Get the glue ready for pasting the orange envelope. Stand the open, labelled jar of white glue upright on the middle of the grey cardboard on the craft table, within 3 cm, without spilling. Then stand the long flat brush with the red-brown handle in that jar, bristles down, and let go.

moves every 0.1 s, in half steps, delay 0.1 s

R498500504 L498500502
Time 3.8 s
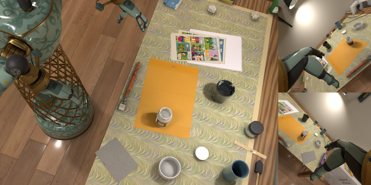C564 R458704341500600500595500468081t513490603i518589604m503590605e396697337 L509716426500600500405500532081t513510603i518411604m503411605e465675487

R498504502 L498506504
R498518502e502518500 L498520504e504520498
R498536504e502536500 L498536502e504538496
R498546504e502544500 L498546502e504544496
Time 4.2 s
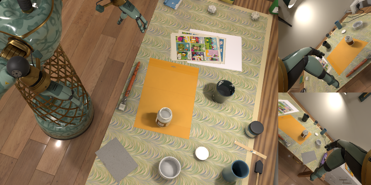C564 R458708341500600500595500468081t513490603i518589604m503590605e396701337 L509721426500600500405500532081t513510603i518411604m503411605e465679487

R498548502e500546498 L498548502e504542498
R498542502e500542500 L498542504e504540498
R498534504e504536502 L498534504e502540496
R498520504e506526503 L498522504e499536494
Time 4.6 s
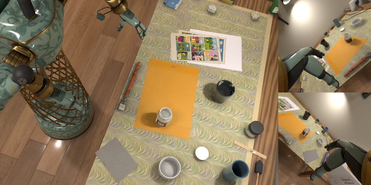C564 R458718341500600500595500468081t513490603i518589604m503590605e396711336 L509730426500600500405500532081t513510603i518411604m503411605e465687487

hold
hold
hold
hold
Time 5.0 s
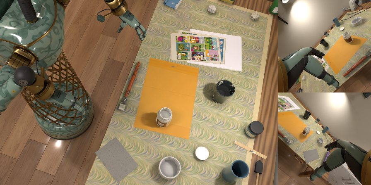C564 R458719341500600500595500468081t513490603i518589604m503590605e397712337 L509731426500600500405500532081t513510603i518411604m503411605e465690487

hold
R517512504504506496500
R535526508509512491500 L498500502
R551538510515516486500
R566546511518520484500
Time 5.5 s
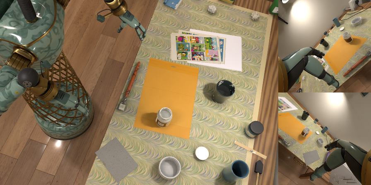C564 R463723342505600505593498462081t513490603i518589604m503590605e398714336 L509731426500600500405500532081t513510603i518411604m503411605e465690486

R572550510520524482500
R572552512520524480500
R570552512520522480500
R570550512520524480500
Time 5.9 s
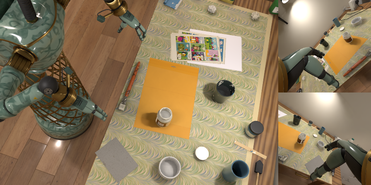C564 R480734344519596518584493446081t513490603i518589604m503590605e402716335 L509731426500600500405500532081t513510603i518411604m503411605e465689486

R572550512520524480500
R572552512520524482500
R572552512520524482500e551512502
R572552512520524480500
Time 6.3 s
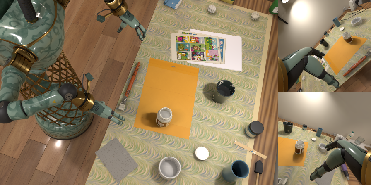C564 R494744346534590526573492432081t513490603i518589604m503590605e409716335 L509731426500600500405500532081t513510603i518411604m503411605e465689487

R572552512520524480500
R572552514520524480500
R572554514520522480500
R572556516518522482500
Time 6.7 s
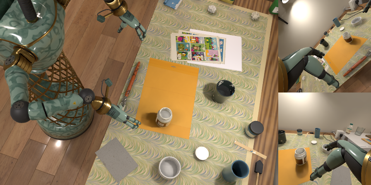C564 R513756349553578532557495418081t513490603i518589604m503590605e425721338 L509731426500600500405500532081t513510603i518411604m503411605e465689487

R568558516514518484500
R563558519511514487500
R553556520509510491500
R544552519506508495500
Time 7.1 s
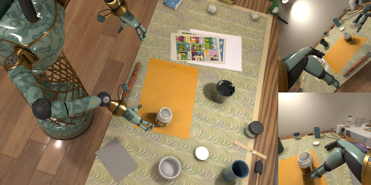C564 R529769353564569533547499412081t513490603i518589604m503590605e438729345 L509731426500600500405500532081t513510603i518411604m503411605e465689487

R532542515
R519528512500502498500
R507514507
hold
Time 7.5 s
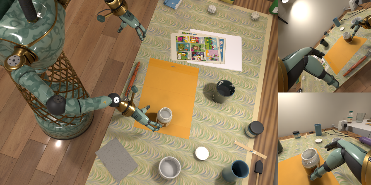C564 R536778356566567533544500410081t513490603i518589604m503590605e444734350 L509731426500600500405500532081t513510603i518411604m503411605e465689487

hold
hold
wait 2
R494498503
hold
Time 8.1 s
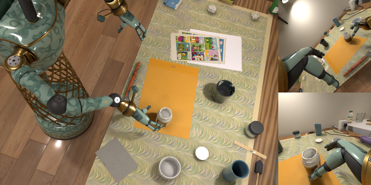C564 R535778356567567533544500410081t513490603i518589604m503590605e443734350 L509731426500600500405500532081t513510603i518411604m503411605e465689487

hold
hold
R509512507
R519522512
R526526513
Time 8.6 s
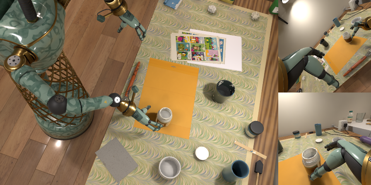C564 R537779356567567533544500410081t513490603i518589604m503590605e446736352 L509731426500600500405500532081t513510603i518411604m503411605e465689487

R526528513
R526528513
R524526513
R519522512
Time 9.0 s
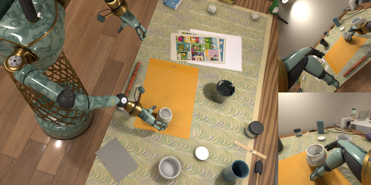C564 R543785358566567533544500410081t513490603i518589604m503590605e450740359 L509731426500600500405500532081t513510603i518411604m503411605e465689487

R513518511
R503510508
R494502503
hold
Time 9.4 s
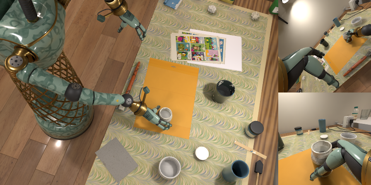C564 R548789360566567533544500410081t513490603i518589604m503590605e454745368 L509731427500600500405500532081t513510603i518411604m503411605e465689487

hold
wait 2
Rt500505501i500495501m500495500
hold
Rt500505501i500494501m500495500
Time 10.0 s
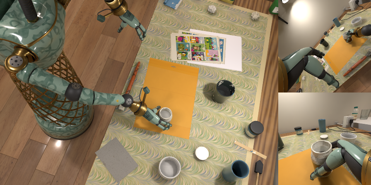C564 R548789360566567533544500410079t513493604i518585605m503586605e454745368 L509731427500600500405500532081t513510603i518411604m503411605e465689487

Rt500506500i500495500m500495500
Rt500505500i500495500m500495500
Rt500505500i500496500m500495500
Rt500505500i500496500m500495500
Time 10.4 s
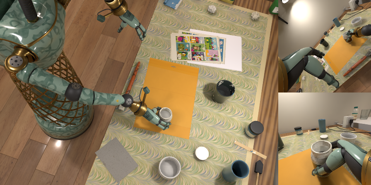C564 R548789360567567533544500410067t513500604i518579605m503580605e454745368 L509731427500600500405500532081t513510603i518411604m503411605e465689487

Rt500505500i500496500m500495500
Rt500505500i500501500m500495500
Rt500501500i500501500m500499500
Rt500507500i500495500m500498500
Rt500513500i500491500m500496500
Rt501518499i500489500m500494499
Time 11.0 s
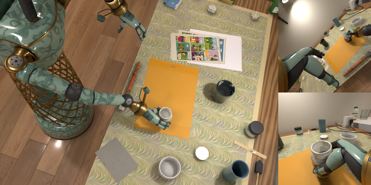C564 R548789360567567533544500410061t513503604i518576605m503577605e454745368 L509731427500600500405500532081t513510603i518411604m503411605e465689487

hold
R492488503t501518499i499489500m500492499
R492468503m500492500
R490456503
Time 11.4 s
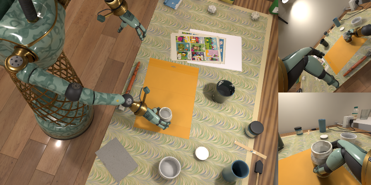C564 R548788360566567533544500410059t513504604i518576605m503577605e454744368 L509731427500600500405500532081t513510603i518411604m503411605e465689487

R488456501
R490468501
hold
hold
